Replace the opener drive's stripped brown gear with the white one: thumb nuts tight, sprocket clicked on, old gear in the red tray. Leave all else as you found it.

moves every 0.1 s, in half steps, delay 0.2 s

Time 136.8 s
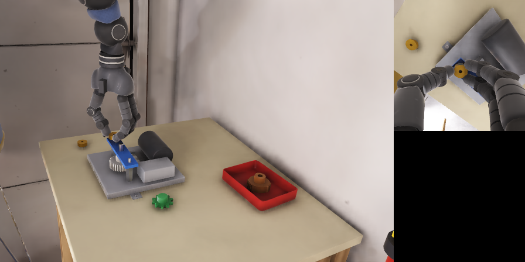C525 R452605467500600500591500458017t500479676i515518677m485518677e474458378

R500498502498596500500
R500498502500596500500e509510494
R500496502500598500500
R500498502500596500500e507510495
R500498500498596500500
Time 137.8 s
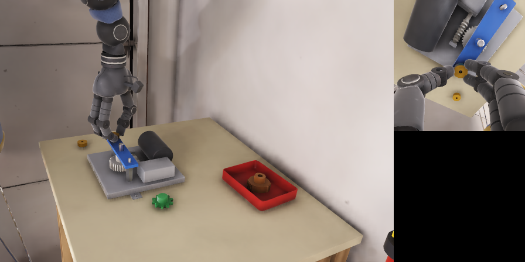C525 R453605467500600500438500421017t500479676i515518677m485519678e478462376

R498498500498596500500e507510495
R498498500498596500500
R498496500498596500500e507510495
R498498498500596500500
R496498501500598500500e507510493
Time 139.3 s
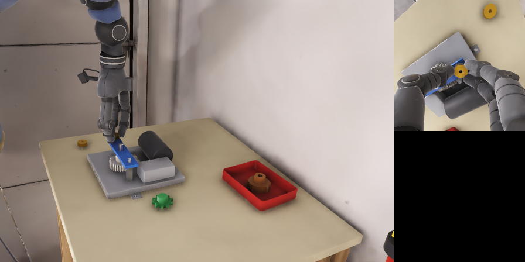C525 R453605466500600500521500598017t500479676i515519677m485519678e483470374

Rt500498500i500503500m500503500
R498498500
Rt500499499m500502500
hold
R498498502500486500500i500501500m500501500
R498496502500468500500t500499500i500502500m500501500
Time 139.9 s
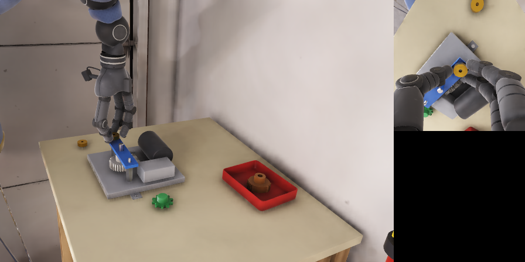C525 R453605466500600500537500593023t500476676i515522678m485522678e483470373

R498496500500442500500t500499501m500501500e495494497
R498496500500418500500m500501500
R498496502502406500500e493492497
R498498502502406500500
R498498502500404498500e496494501
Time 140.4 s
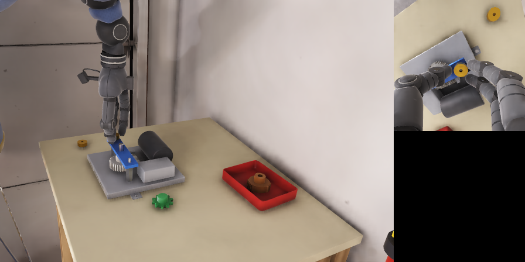C525 R453605466500600500496500600026t500475676i515524678m485523678e482469373

R500500502500404498500
R500498502500404500500e494494499
R498498502500404500500
R496498503500402500500e494492501
R497498505500404500500
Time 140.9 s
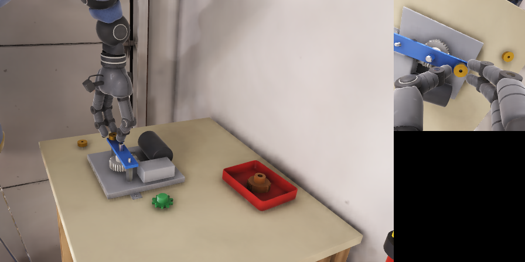C525 R454605467500600500420500560027t500475677i515524678m485524678e480467374

R499498504502404500500e496494499
R498498502502404500500
R498498502500404498500e496492501
R496498503500404498500
R495498505500404500500e494492503
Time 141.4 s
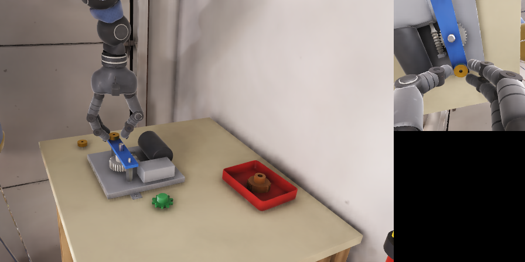C525 R454605467500600500404500473027t500475677i515524678m485524678e479464374

R496498503500404500500
R496498503500404500500e494492499
R496498501500404500500
R496498501502404500500e496494499
R496498501502404500500
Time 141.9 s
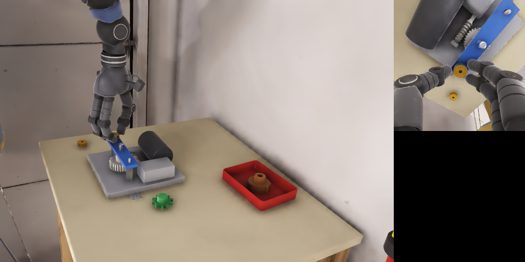C525 R453605467500600500470500405027t500475677i515524678m485524678e476461377

R496498501500404500500e494494501
R496500501500404500500
R496498503500404500500e496494499
R496496501500404500500
R496498501502404500500e493492497
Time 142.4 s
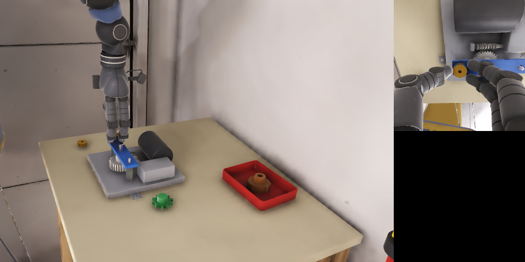C525 R453605467500600500548500413027t500475677i515524678m485524678e475460377

R496500499502404500500
R498498498500404500500e494494499
R498498500500404500500
R498498502500412500500t500505500i500495500m500495500e496494501
R498500500500436500500
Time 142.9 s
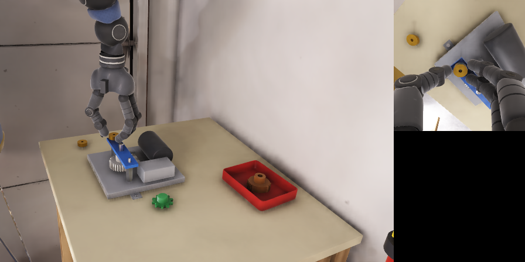C525 R452605467500600500599500484027t500475677i515524678m485524678e473457378

R498500500500462498500t500505500m500495500
R498500500500484498500t500500499i500495500m500495500
R498498500500496500500t500499500i500495500m500501500
Rt500506498i500497499m500497499
R498500500500500500500t500514496i500493497m500492497
